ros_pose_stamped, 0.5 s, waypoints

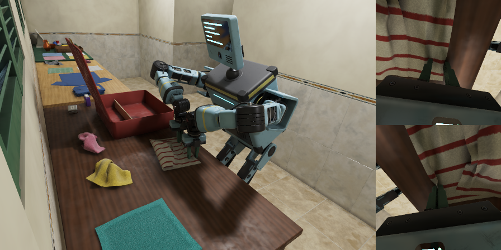R 391 -72 13, 0 0 -100, 98 -19 0, 2. L 409 90 13, 0 1 -100, -98 20 1, 29. Base. Camera 956 843 654, -50 -74 -45, -85 53 6
right_pose: {position: {x: 0.3910, y: -0.0716, z: 0.0133}, orientation: {x: 0.770, y: 0.638, z: 0.001, w: 0.001}}
right_gripper: {position: 0.0024}
left_pose: {position: {x: 0.4085, y: 0.0902, z: 0.0134}, orientation: {x: -0.634, y: 0.774, z: 0.006, w: 0.003}}
left_gripper: {position: 0.0287}
base: {forward: 0.0000, left: 0.0000, turn_left: 0.000}

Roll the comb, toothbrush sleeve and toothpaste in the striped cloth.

right_pose: {position: {x: 0.3911, y: -0.0716, z: 0.0124}, orientation: {x: 0.770, y: 0.638, z: 0.001, w: 0.001}}
right_gripper: {position: 0.0032}
left_pose: {position: {x: 0.4148, y: 0.0897, z: 0.0113}, orientation: {x: -0.633, y: 0.774, z: 0.005, w: 0.000}}
left_gripper: {position: 0.0194}
